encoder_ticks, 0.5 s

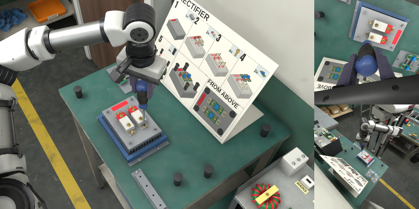R joints -90 109 67 106 65 106 114, 600 232 236, -1 1 -100, -68 73 1, 33. Torso joints 597. Base. Camera 429 -288 906, 23 55 -80, 93 -38 0
1027,3291,2812,3250,2788,3254,3345,33,597,0,0,2048

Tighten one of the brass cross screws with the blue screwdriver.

1030,3288,2803,3242,2785,3266,3574,24,597,0,0,2048
